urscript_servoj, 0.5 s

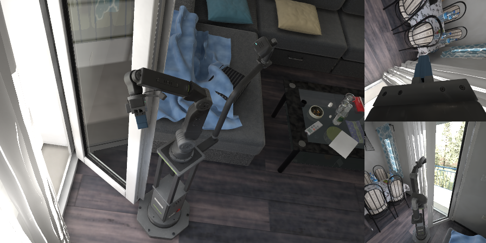R joints -60 -9 74 61 111 34, 15 279 1392, -78 30 -56, -39 47 79, 0. Camera -555 790 2531, 35 -46 -81, -64 -75 15
servoj([-1.0450, -0.1578, 1.2869, 1.0726, 1.9376, 0.5984])
rq_move(255)

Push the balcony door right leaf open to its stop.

servoj([-1.0475, -0.0833, 1.4993, 0.6771, 1.9494, 0.3318])
